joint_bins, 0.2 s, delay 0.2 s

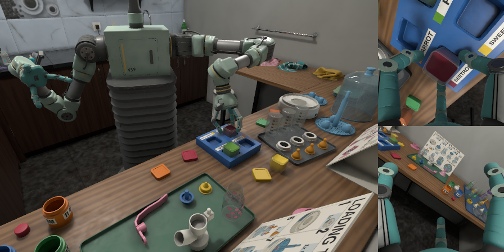R joints -9 25 80 142 -96 108 -147, 261 -348 245, 80 60 -7, 60 -80 6, 142, tips 0 -82 147, 71 41 147, -71 41 147. L joints 94 67 -105 136 -149 101 -55, 413 332 59, 32 16 -93, -7 -98 -19, 65, tips 0 41 146, 34 -20 146, -36 -20 146. Torso joints 318. Base. Camera 1102 -11 528, -83 20 -52, 23 97 1

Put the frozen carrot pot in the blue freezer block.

128 128 128 128 128 128 128 255 128 128 128 128 128 128 128 128 128 140 150 130 128 132 142 116 138 128 130 128 131 127 129 126 127 128 128 128 128 128
